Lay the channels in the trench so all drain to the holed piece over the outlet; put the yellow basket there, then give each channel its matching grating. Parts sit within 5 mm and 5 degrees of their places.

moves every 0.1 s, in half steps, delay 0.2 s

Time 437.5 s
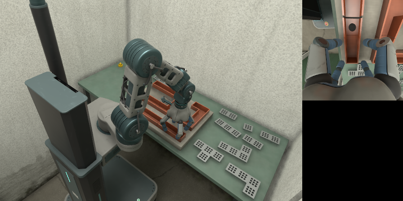C541 R542690421501600501600499509080t500451658i549500658m500550658r451500658e497578390

R449502605501472502500t500512500i487500500m500487500r513500500
R445500610501472502500t500512500i487500500m500487500r514500500
R444500608501472502500t500513500i487500500m500486500r514500500e518508553
R444500608501472502500t500503499i495500498m500495498r505500498
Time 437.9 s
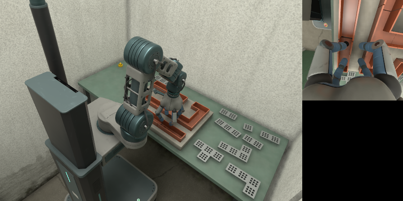C541 R533690441500600501596500528047t500467658i533500658m500533658r468500658e501578398

R444500608504472502500t500509496i486500494m500486494r514500494
R446500611504472502500t500503499i496500498m500496498r505500498
R445500610503472501500t500509497i487500495m500487495r513500495
R444500608503472501500t500513494i481500491m500481490r519500490
